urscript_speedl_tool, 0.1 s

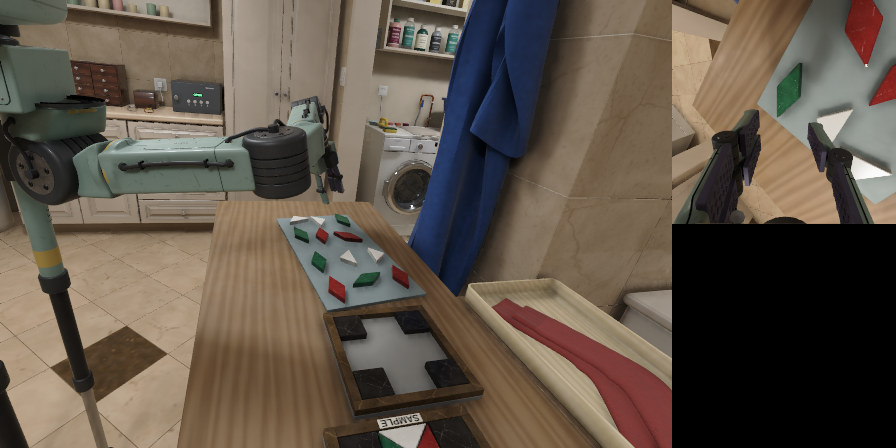R 17 319 946, 31 90 30, -52 42 -74, 47. Base. Camera 422, 4 40 91, 99 -10 0

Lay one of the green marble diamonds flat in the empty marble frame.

speedl(in_tool([0.049, -0.038, 0.098, -0.71, -0.19, 0.11]), a=5)
rq_move(156)
set_base([0.000, 0.000, 0.00])
